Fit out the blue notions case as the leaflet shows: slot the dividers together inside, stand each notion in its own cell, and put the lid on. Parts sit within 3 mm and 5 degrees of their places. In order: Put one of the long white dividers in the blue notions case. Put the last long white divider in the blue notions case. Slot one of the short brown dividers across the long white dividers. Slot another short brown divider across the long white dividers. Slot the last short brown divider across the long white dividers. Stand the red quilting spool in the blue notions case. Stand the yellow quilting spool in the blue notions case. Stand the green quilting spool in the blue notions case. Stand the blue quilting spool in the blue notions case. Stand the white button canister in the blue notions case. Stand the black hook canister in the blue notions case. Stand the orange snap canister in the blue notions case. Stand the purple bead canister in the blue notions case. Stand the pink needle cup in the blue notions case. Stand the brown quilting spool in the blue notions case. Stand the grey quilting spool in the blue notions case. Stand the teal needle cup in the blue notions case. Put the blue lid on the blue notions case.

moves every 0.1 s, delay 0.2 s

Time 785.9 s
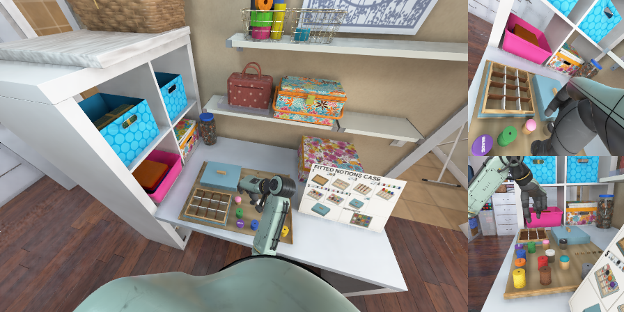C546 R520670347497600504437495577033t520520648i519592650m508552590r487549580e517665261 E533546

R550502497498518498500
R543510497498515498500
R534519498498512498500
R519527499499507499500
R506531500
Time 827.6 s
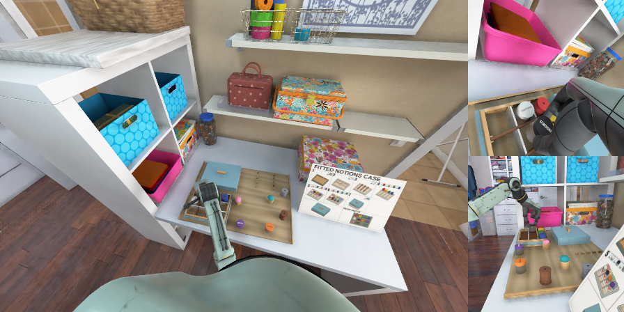C546 R457693357500600500458500591021t520529649i520583650m508554576r487551567e501666256 E533546

R500514500t500503500i500497500
R500510500t500499500i500501500
R500505500
R500502499t500499500
Rt500499500i500501500
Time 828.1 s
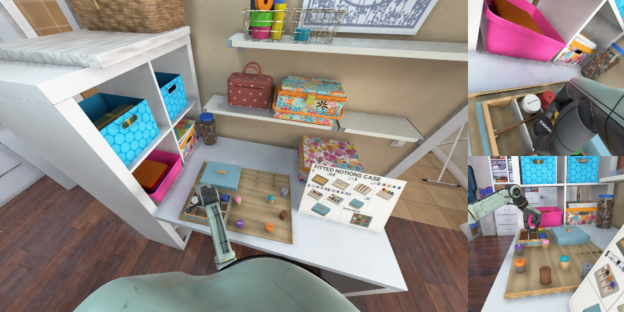C546 R457701358500600500458500591022t519528649i520584650m508554576r487551567e502666254 E533546

Rt500497500i500503500
Rt500493500i500507500m500499504r500499504
Rt500493500m500500507r500498506
Rt500496500m500500507r500499507
Rm500500507r500499507
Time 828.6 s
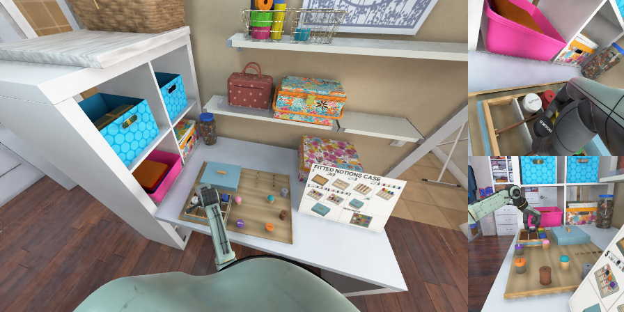C546 R457701357500600500458500591030t519522649i520590650m508553579r487551569e502666253 E533546

R500499500i500502500m500499506r500499506
R501492500m500499505r500499504
R505484499
R518482493r500500501
R531485488i500499500
